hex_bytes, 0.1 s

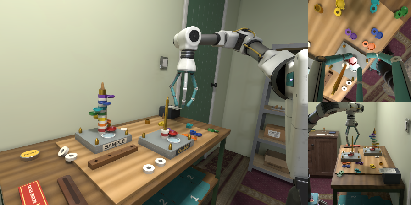R 138 131 696, 0 100 -1, 79 0 -61, 46, tips 0 -30 200, 25 14 200, -25 15 200. Base. Camera 310, 1 18 98, 100 -7 0

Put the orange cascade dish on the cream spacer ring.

85C81893681180B818BD4800800800800800800800800800800800800
